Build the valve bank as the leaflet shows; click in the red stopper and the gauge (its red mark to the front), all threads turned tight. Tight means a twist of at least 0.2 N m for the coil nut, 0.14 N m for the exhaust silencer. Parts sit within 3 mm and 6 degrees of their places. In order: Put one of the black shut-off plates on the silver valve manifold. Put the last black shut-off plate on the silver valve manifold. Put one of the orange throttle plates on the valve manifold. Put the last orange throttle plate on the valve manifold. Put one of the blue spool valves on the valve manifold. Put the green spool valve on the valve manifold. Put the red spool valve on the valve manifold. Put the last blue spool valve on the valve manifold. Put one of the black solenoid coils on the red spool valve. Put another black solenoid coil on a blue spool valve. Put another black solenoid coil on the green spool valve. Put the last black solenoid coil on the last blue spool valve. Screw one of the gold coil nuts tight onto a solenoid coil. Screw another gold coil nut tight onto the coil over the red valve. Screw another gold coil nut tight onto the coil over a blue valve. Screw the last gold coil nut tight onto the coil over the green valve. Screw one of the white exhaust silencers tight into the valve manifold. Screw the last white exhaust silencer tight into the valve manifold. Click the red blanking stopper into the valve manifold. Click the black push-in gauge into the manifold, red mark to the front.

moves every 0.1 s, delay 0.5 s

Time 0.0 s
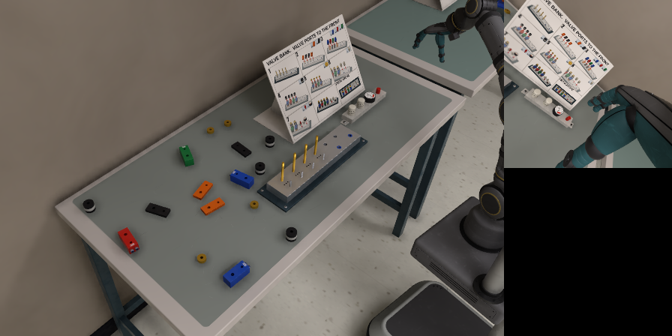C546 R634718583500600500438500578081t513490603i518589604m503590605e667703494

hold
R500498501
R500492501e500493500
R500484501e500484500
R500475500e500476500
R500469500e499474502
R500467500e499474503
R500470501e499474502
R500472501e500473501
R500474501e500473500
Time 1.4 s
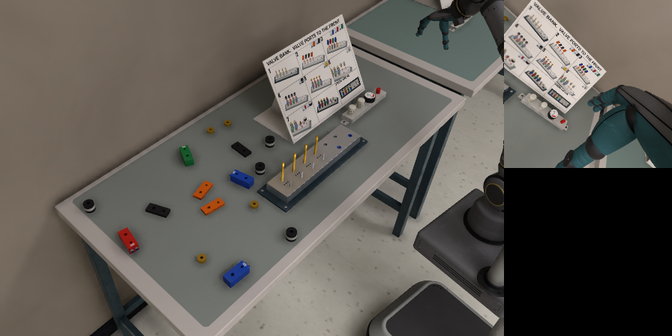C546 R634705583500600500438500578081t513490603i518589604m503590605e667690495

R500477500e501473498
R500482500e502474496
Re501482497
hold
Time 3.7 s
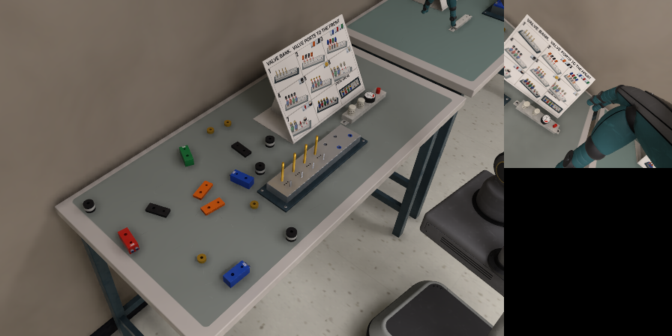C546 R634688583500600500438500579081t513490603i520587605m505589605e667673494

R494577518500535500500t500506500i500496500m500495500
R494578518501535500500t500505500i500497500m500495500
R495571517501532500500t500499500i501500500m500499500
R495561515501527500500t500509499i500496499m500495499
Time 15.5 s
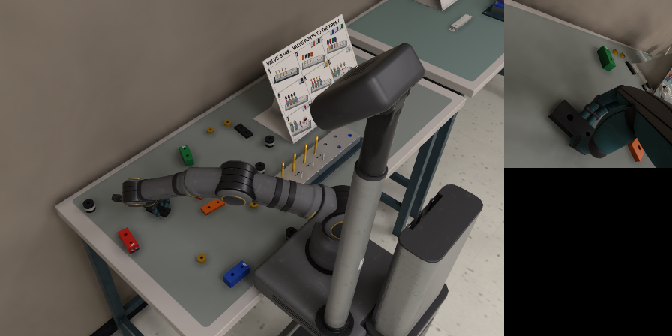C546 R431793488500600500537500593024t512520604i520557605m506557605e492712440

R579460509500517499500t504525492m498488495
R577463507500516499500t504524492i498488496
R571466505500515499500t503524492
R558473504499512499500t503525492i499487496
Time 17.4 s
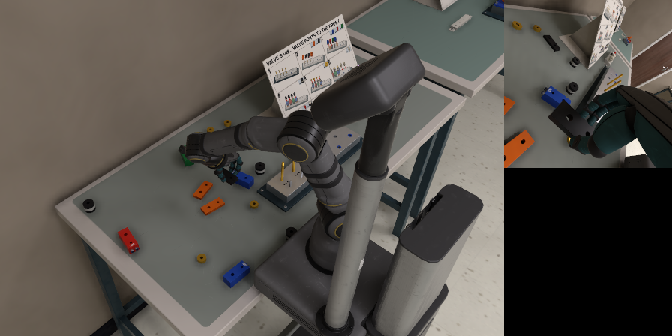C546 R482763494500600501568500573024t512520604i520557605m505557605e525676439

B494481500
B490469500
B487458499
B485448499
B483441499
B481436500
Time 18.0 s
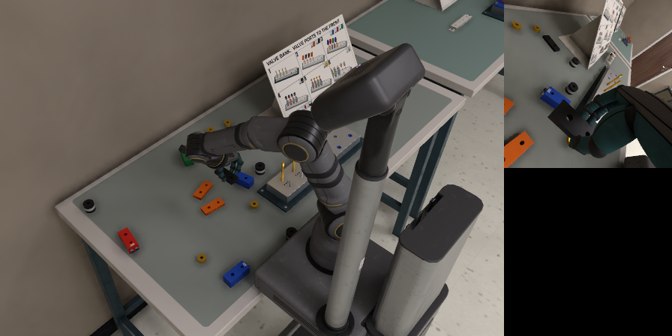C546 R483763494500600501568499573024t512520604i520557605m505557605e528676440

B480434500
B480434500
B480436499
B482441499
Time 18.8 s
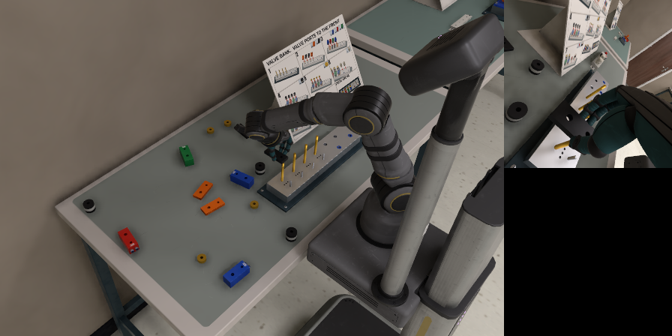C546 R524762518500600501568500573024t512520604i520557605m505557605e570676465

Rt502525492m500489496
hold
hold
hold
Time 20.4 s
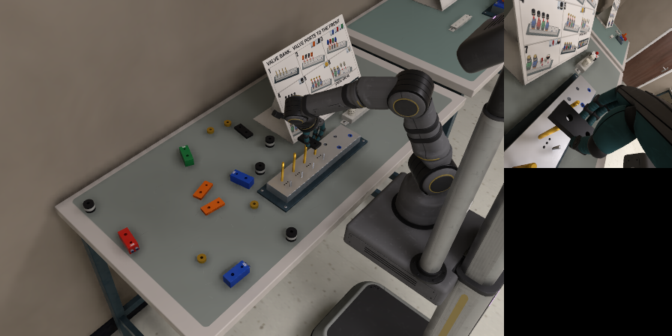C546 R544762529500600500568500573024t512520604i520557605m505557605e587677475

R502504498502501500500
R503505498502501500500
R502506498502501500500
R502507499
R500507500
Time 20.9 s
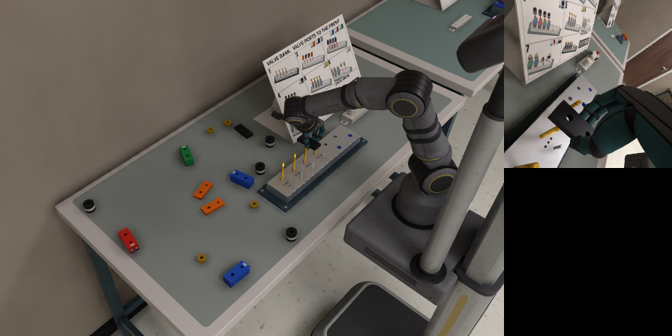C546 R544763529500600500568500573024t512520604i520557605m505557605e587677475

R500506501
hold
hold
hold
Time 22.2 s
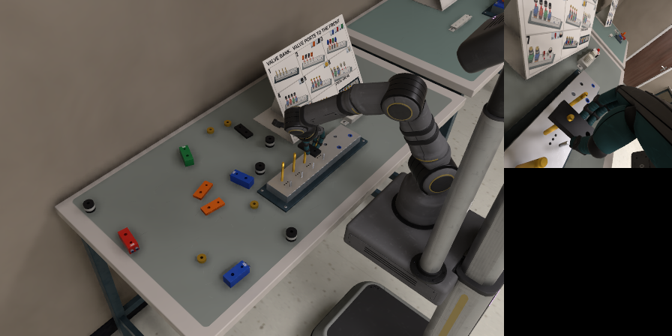C546 R544771528500600503569498572024t512520604i520557605m505557605e583679474

R501511501
R501505501
hold
hold
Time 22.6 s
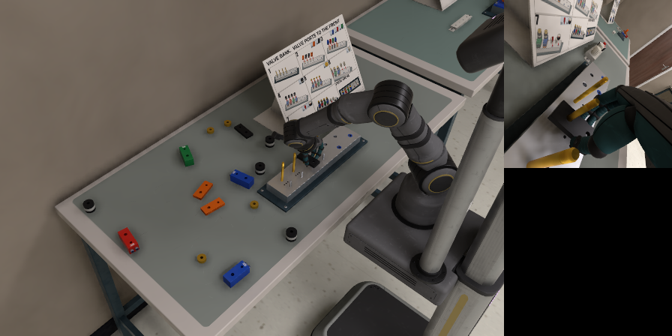C546 R544782528500600503569498572024t512520604i520557605m505557605e576683474

Rt501513497i499493498m500494498
Rt501500500i500499500m500499500
R500500501t500499500i500501500m500501500
Rt500499500i500502500m500502500
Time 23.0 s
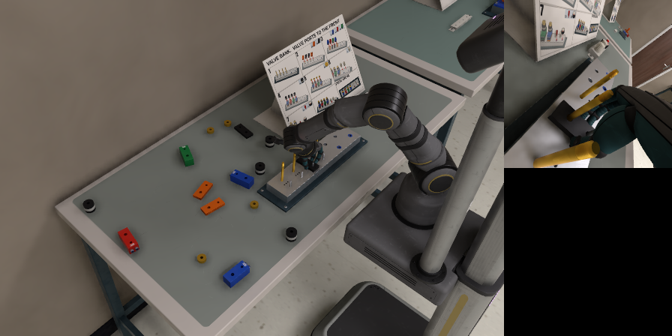C546 R544785528500600503569498572026t512519605i520557606m505557605e575684474

Rt500499500i500502500m500502500
Rt500498500i500503500m500503500
Rt500495500i500505500m500505500
Rt501495500
Rm500502500
R501498500t501496500i500502500m500502500
R501490501t501496500i500502500m500502500
R501479501t501498500
R500464501t500501500
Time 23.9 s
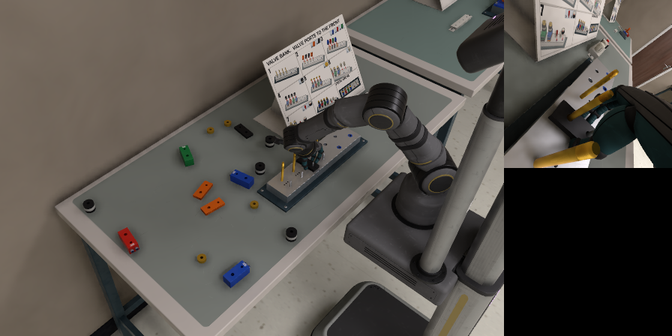C546 R544785528500600503569498572034t512516604i520562606m506563605e575685474

R500454501
R500450500
R499454502
R493464509500501499500
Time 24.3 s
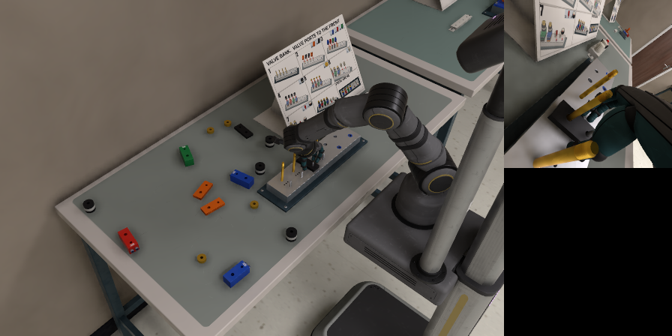C546 R544784528500600503569498572041t513511604i520565606m506565605e576683474

R484477518
R475497528
R469515535499500500500
R470530534499501500500
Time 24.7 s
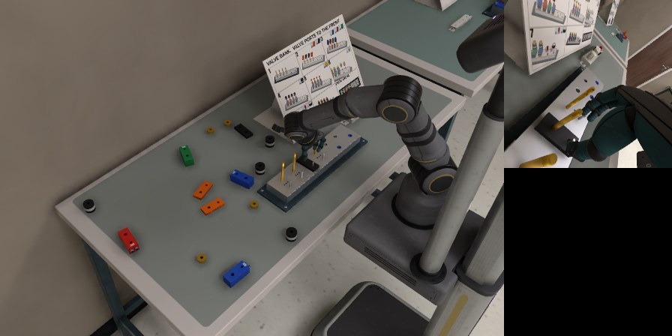C546 R544769528500600503569498572040t513513604i520565606m506566605e585678474

R474536530499503501500
R482533522500504501500
R488526514500504501500
R494515508
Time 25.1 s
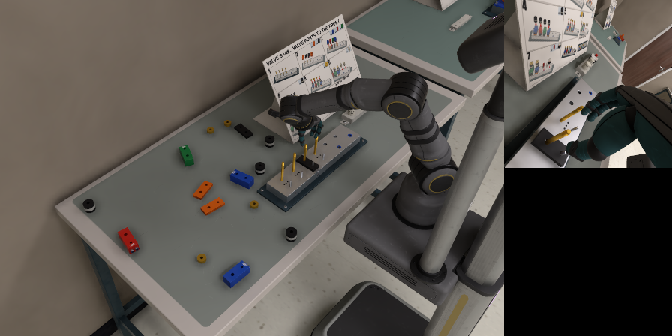C546 R539762534501600503570498572040t513513604i520565606m506566605e580681476

hold
hold
hold
hold
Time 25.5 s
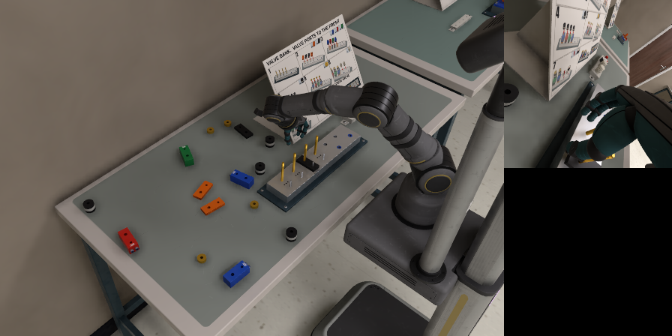C546 R531773543501600501572498569040t513513604i520565606m506566605e568691481

B505500500
B517501500
B534502500
B548502500
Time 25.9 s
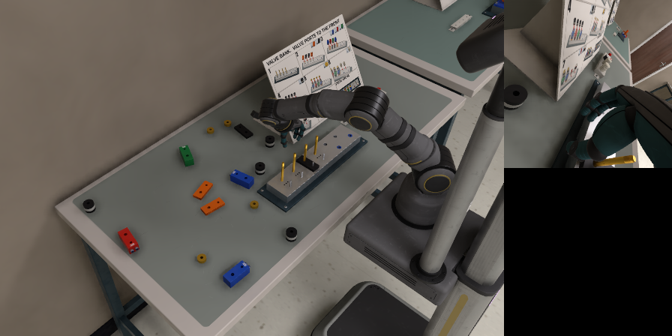C546 R529776544500600502573499568040t513513604i520565606m506566605e567692481

B555502500
B555502500
B547502501
B534502501
B517501500
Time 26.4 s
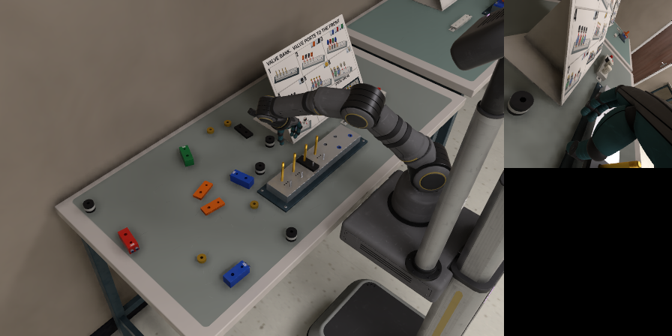C546 R523775550500600502573499568040t513513604i520565606m506566605e558692489

hold
hold
hold
hold
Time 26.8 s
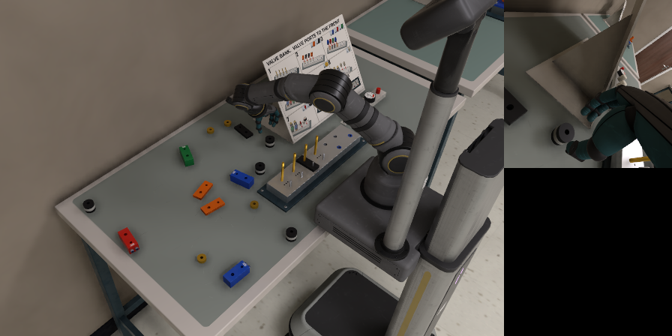C546 R506776564500600501573499568040t513513604i520565606m506566605e544692501

hold
hold
R494502506
R487504512500501500500
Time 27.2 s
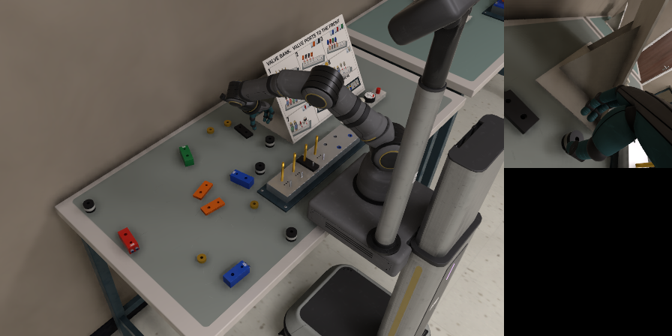C546 R505776565500600502573499568040t513513604i520565606m506566605e543692502

R477510523499503500500
R470515531499504500500
R468522535499504501500
R470526534499503501500
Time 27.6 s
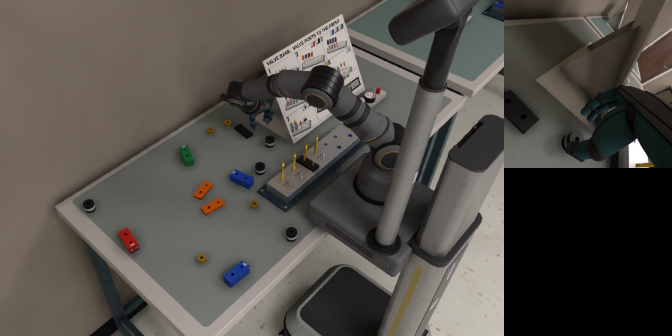C546 R505776565500600502573499568040t513513604i520565606m506566605e542693502

R479526525
R488522516
R495514507
hold
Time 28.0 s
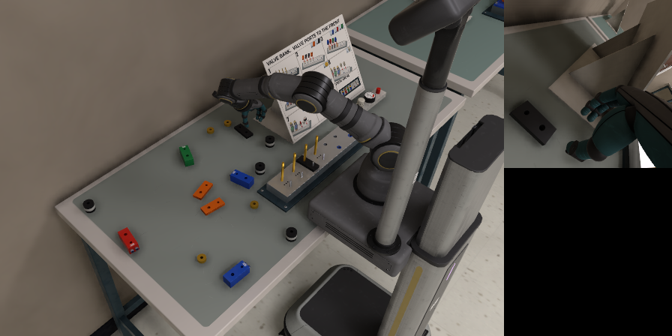C546 R496780574501600501576499566040t513513604i520565606m506566605e536704510

hold
hold
hold
R499506500
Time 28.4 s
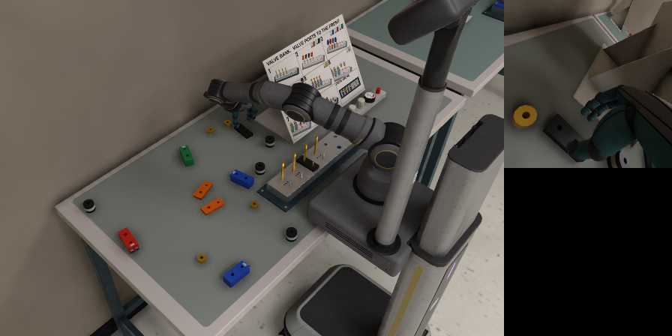C546 R490788580500600500576500564040t513513604i520565606m506566605e532717517

R499512500
R499517500
R500517500
R500512500
hold
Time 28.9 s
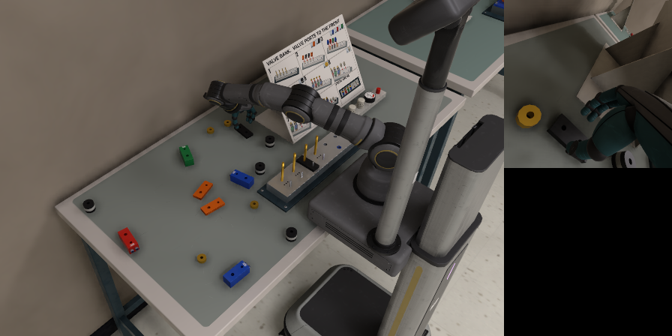C546 R490788580500600500576500565040t513513604i520565606m506566605e532717517

hold
hold
hold
R501490500
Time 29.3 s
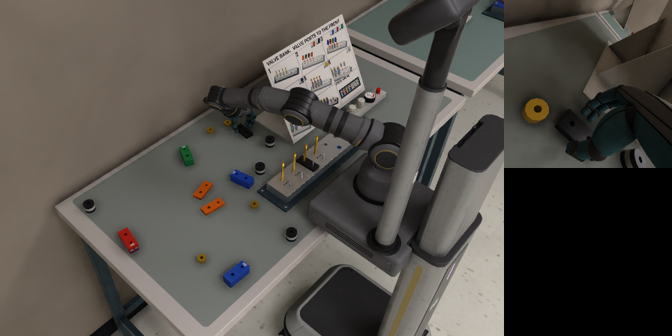C546 R490794580500600500576500564040t513513604i520565606m506566605e531721518

R501481500
R500474500
R501476500
R500483501
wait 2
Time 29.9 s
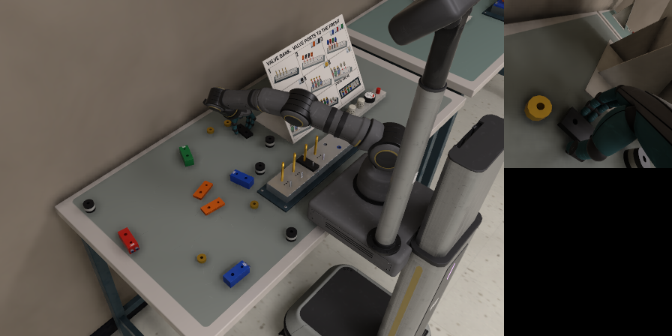C546 R490793580500600500576500565040t513513604i520565606m506566605e532719517

hold
hold
R501509500
R501518500
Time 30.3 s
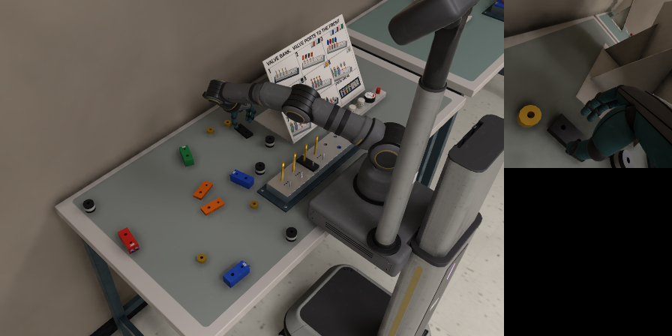C546 R490786580500600500576500565040t513513604i520565606m506566605e532716517

R501524500
R501523500
R501516500
hold
hold
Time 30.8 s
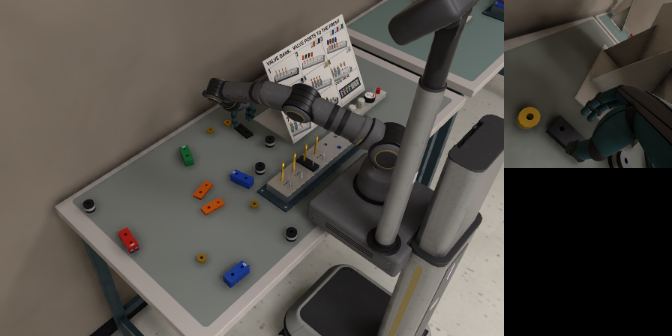C546 R490787580500600500576500565040t513513604i520565606m506566605e532718517

hold
hold
R501490501
R501481501
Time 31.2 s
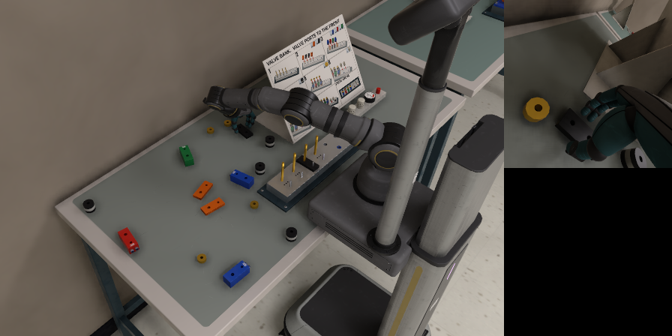C546 R490794580500600500576500565040t513513604i520565606m506566605e531721518

R501475501
R501476500
R500483500499501500500
hold
hold
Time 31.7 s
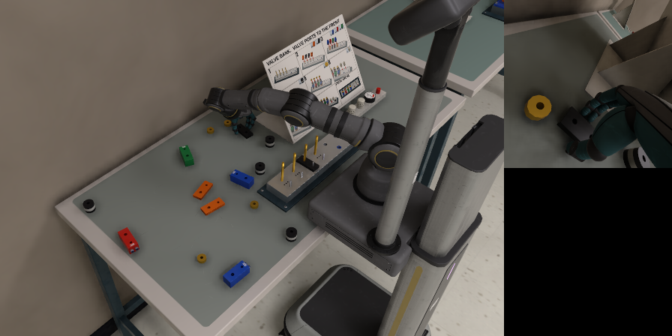C546 R490793580500600500576500565040t513513604i520565606m506566605e532719517

hold
hold
R501509501
R501518501
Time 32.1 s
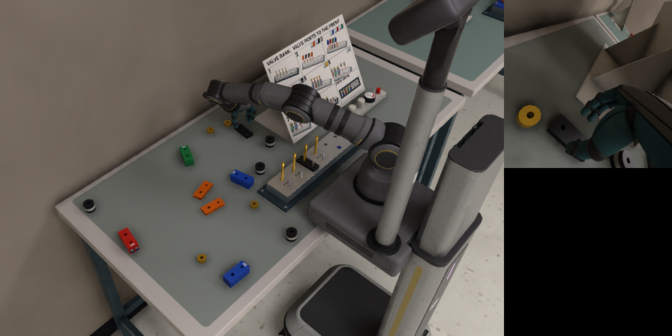C546 R490786580500600500577500564040t513513604i520565606m506566605e532716517

R501524500501501500500
R501523500
R501516500
R501508501500500500500
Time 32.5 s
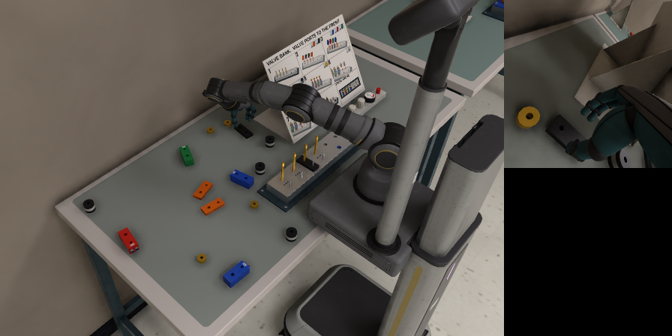C546 R490786580500600499577501564040t513513604i520565606m506566605e532717517

hold
hold
hold
R500491500
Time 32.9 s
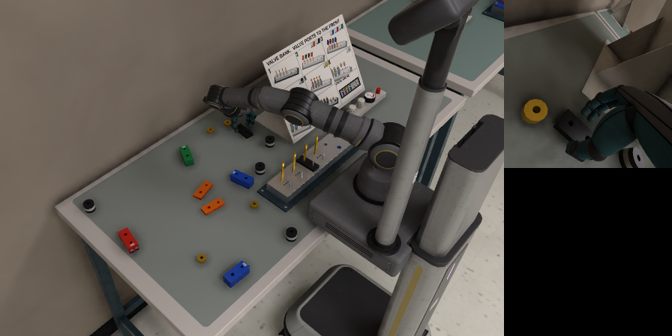C546 R490794580500600500577500563040t513513604i520565606m506566605e531721518

R500482500
R500475500
R501476500
R501483501
hold
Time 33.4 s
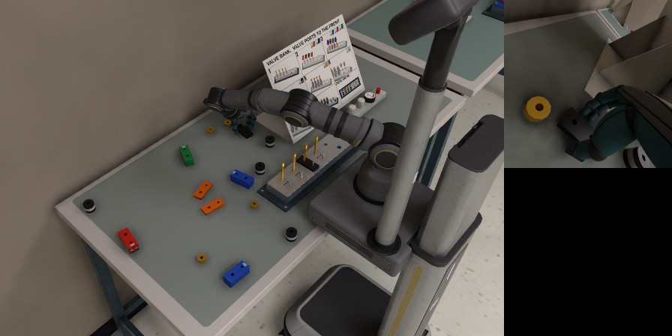C546 R490794580500600500577500563040t513513604i520565606m506566605e531721518

hold
hold
R501499500
hold
